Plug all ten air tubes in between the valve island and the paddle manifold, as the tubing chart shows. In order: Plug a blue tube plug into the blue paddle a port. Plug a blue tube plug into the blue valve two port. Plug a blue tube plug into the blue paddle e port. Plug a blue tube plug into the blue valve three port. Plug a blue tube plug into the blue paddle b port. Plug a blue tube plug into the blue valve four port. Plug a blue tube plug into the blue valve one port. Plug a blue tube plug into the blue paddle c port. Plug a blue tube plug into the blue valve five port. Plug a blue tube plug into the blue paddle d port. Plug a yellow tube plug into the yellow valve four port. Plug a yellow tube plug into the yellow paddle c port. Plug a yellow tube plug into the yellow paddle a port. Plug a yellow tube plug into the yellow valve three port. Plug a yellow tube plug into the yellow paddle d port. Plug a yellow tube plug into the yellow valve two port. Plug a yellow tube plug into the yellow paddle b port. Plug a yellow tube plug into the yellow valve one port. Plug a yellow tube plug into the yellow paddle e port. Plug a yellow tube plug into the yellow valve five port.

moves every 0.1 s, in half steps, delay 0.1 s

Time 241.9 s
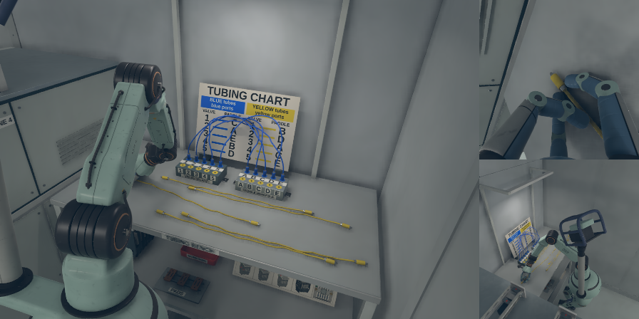C529 R397670515428564525560577478027t500528602i516509646m483509646e440558451

Ri484491491m513493494
Ri485492490m513493494
Ri489494491
Ri492499496m507499497
Ri493501497
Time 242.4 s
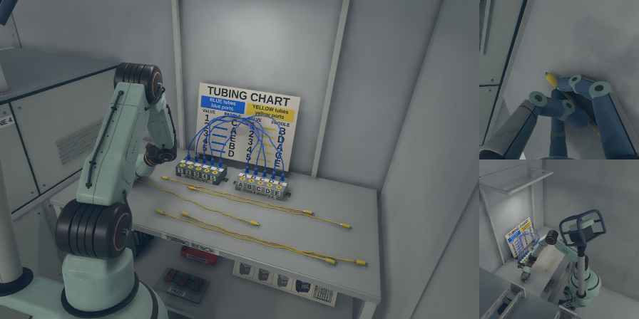C529 R397671514428564525560577478016t500528602i508501642m489503644e440558451

Rm508500497
Rt500500498
Ri494500498
Rm508498496
hold
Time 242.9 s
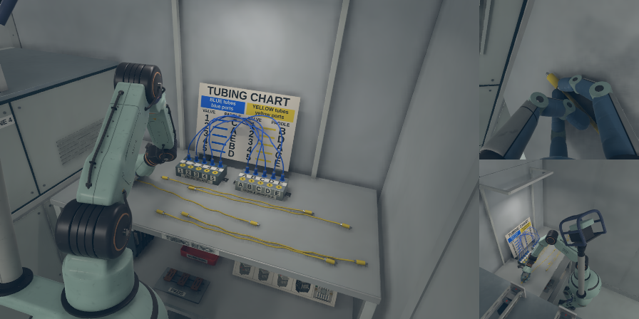C529 R397671514428564525560577478016t500528601i508502643m489504644e440558451

hold
hold
Rt500500501i484494489m516493490
Rt500500502
Ri485495490
Ri486498492m515497492
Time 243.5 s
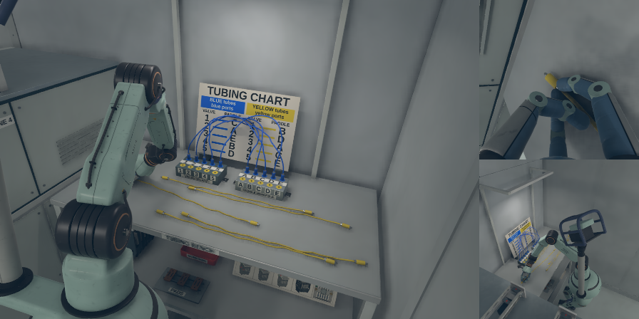C529 R397671514428564525560577478015t500528601i507500641m490501643e440558451

Rt500500498i486499492m515498492
hold
hold
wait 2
R504478499
R513456498501498498500
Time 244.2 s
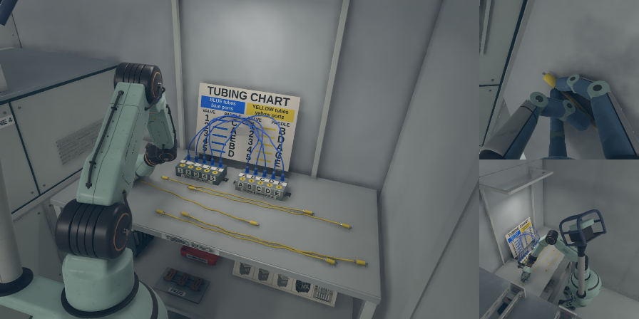C529 R397670514428564525560577478015t500528600i507499641m490501643e440558451

R542444494499492483500
R569442492496488465500
R587452489498488445500
R594466487501488429500
R591474489509490425500
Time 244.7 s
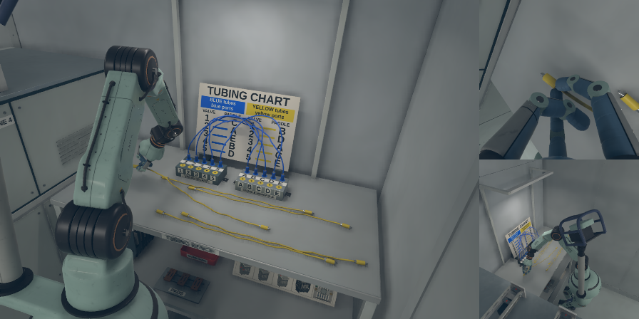C529 R414657512449584519583554484014t500528600i507499641m490501643e440546439

R586476491514492427500
R580478491514490433500
R576478490510488440500
R576480490499488441500
R578482491490488436500
